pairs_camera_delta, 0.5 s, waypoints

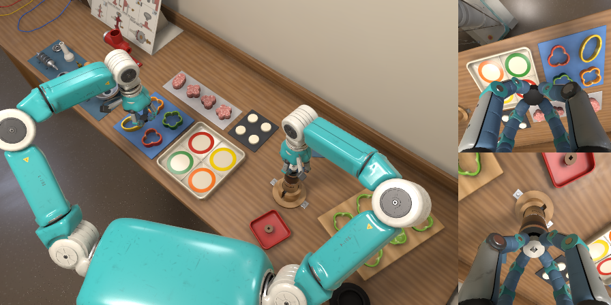R 185 39 1102, 6 51 86, -74 -55 38, 20, tips 0 -18 123, 17 0 123, 0 16 123, -17 0 123. L -256 -107 1148, 6 50 86, -98 -14 15, 20, tips 0 15 123, 17 0 122, 0 -18 123, -16 0 123. Base. Camera 1166, -6 -51 -86

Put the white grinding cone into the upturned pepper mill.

R: position x=+0 y=+4 z=+6 grip=-15 thumb thumb_x=+0 thumb_y=+8 thumb_z=-4 index index_x=-8 index_y=+0 index_z=-4 middle middle_x=-3 middle_y=-12 middle_z=-6 ring ring_x=+13 ring_y=+0 ring_z=-6 | L: position x=+0 y=+0 z=+0 grip=-15 thumb thumb_x=+0 thumb_y=-9 thumb_z=-5 index index_x=-14 index_y=-1 index_z=-7 middle middle_x=+2 middle_y=+16 middle_z=-8 ring ring_x=+13 ring_y=-1 ring_z=-6 | base forward=+0 left=+0 turn_left=+0.0
